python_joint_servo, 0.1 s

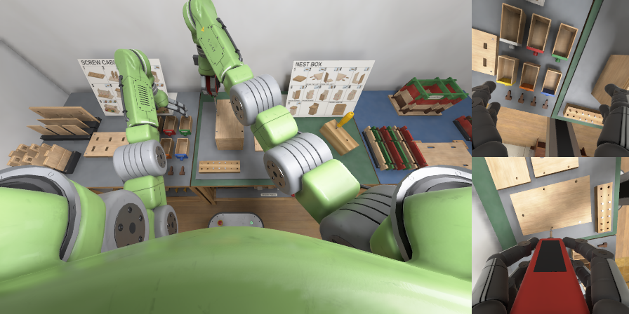R joints -28 68 17 21 130 133 -12, 642 99 305, 1 0 -100, -99 17 -1, 34, tips 19 -24 146, 18 26 145, -18 26 146, -18 -24 145. L joints 14 3 86 18 129 136 -140, 552 313 222, 0 0 -100, 26 -96 0, 126, tips 19 89 137, 18 -89 137, -18 -89 137, -18 89 137. Torso joints 807. Base. Head 0 65. Camera 97 2 791, 42 0 -91, 0 -100 0
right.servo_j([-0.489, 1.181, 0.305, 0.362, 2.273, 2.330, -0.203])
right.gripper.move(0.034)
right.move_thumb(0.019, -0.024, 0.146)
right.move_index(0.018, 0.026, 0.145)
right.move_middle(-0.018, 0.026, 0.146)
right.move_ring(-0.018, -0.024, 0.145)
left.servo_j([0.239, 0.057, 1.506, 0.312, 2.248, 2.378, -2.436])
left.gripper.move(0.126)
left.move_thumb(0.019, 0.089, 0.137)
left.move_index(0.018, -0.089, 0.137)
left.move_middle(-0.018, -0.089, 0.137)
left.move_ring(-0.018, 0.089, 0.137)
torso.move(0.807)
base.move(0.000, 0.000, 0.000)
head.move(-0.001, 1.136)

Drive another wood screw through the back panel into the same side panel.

right.servo_j([-0.489, 1.152, 0.329, 0.371, 2.267, 2.338, -0.209])
right.gripper.move(0.019)
right.move_thumb(0.019, 0.016, 0.123)
right.move_index(0.018, -0.027, 0.111)
right.move_middle(-0.018, -0.027, 0.111)
right.move_ring(-0.018, 0.027, 0.112)
left.servo_j([0.239, 0.056, 1.507, 0.312, 2.248, 2.378, -2.436])
left.move_ring(-0.018, 0.089, 0.136)
